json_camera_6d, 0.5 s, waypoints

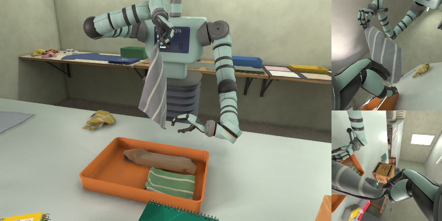R -22 -239 773, -42 84 -35, 85 22 -48, 0, tips 9 41 101, 18 37 103, 7 46 105. L 47 65 867, -81 38 45, 55 77 33, 30, tips 13 -18 105, 18 -61 106, 3 -61 106. Base. Camera 470, 3 -93 -37
{"right": {"position": [-0.022, -0.239, 0.773], "rotation": [0.325, 0.498, 0.804, 0.848, 0.224, -0.481], "gripper": 0.000, "thumb": [0.009, 0.041, 0.101], "index": [0.018, 0.037, 0.103], "middle": [0.007, 0.046, 0.105]}, "left": {"position": [0.047, 0.065, 0.867], "rotation": [0.219, -0.510, 0.832, 0.546, 0.771, 0.328], "gripper": 0.030, "thumb": [0.013, -0.018, 0.105], "index": [0.018, -0.061, 0.106], "middle": [0.003, -0.061, 0.106]}, "base": [0.000, 0.000, 0.000]}

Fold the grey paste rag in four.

{"right": {"position": [-0.022, -0.239, 0.773], "rotation": [0.324, 0.499, 0.804, 0.848, 0.224, -0.481], "gripper": 0.000, "thumb": [0.018, 0.066, 0.085], "index": [0.015, 0.020, 0.092], "middle": [0.004, 0.033, 0.098]}, "left": {"position": [0.048, 0.065, 0.866], "rotation": [0.070, -0.711, 0.700, 0.541, 0.616, 0.572], "gripper": 0.030, "thumb": [0.013, -0.018, 0.105], "index": [0.018, -0.061, 0.106], "middle": [0.003, -0.060, 0.105]}, "base": [0.000, 0.000, 0.000]}
